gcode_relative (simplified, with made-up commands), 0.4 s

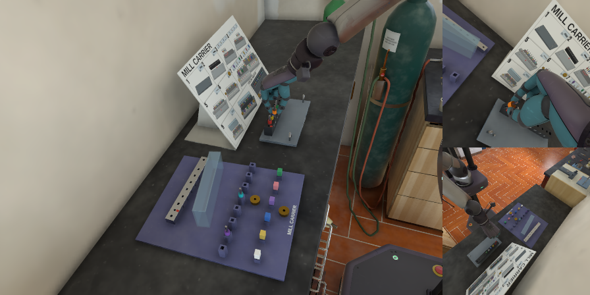R 556 -97 138, 1 1 -100, 100 6 1, 2, tips 15 34 124, 16 57 126, 6 44 66, -10 42 59, -21 40 53. Base. Camera 339 593 673, 38 -63 -68, -90 -41 -13

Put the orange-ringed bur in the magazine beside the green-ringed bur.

G91 G1 X23.0 Y-91.8 Z-2.8 A0.1 B0.1 C-0.8 S0.5
